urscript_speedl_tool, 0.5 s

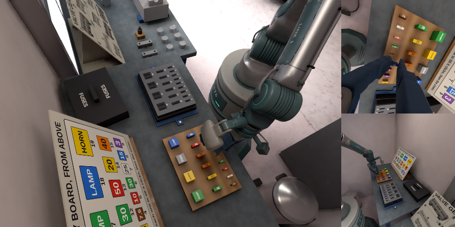R 191 588 206, -24 97 -11, -89 -26 -37, 18. Camera 1524, 6 88 48, 100 -7 0

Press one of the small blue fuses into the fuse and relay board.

speedl(in_tool([-0.198, 0.018, -0.023, 0.00, 0.00, 0.00]), a=5)
rq_move(218)
